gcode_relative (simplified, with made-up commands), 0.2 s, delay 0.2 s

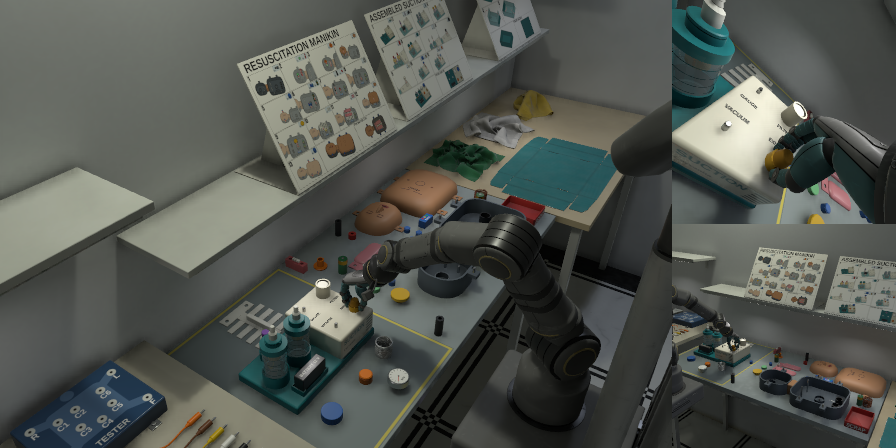R 516 3 98, -1 0 -100, 99 -17 -1, 18, tips 9 24 103, 20 55 105, 5 55 105. Base. Camera -68 885 1018, 49 -68 -55, -81 -58 0

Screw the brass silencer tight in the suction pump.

G91 G1 X0.7 Y0.5 Z0.9 A0.1 B-0.2 C-11.0 S1.7
M100 (thumb) 1.0 -0.2 0.2
